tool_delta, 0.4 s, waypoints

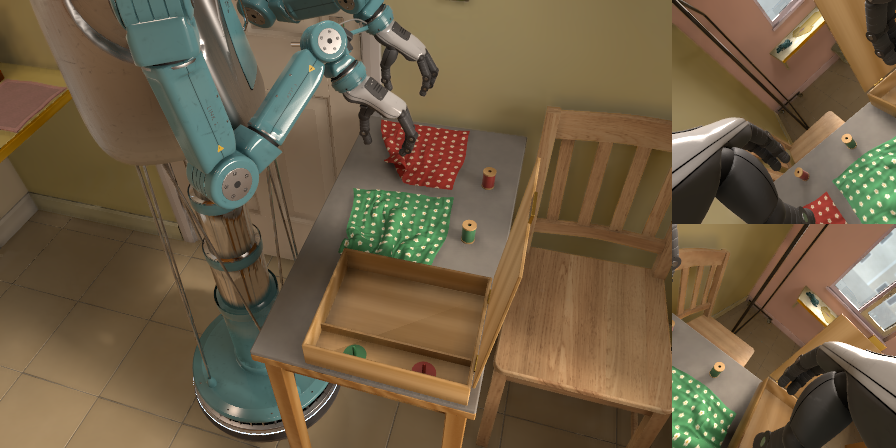R 44 678 880, 0 100 0, 91 0 -42, 58, tips 15 10 124, 21 83 126, 4 84 125. L 97 678 1064, 0 100 0, -96 0 28, 58, tips 15 -10 124, 21 -83 126, 4 -84 125. Base. Camera 993, -5 71 70, 100 7 0

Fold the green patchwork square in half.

R499500601500500500499t500500500i500500500m500499500 L500500601500500500499t500500500i500500500m500501500 B500500500
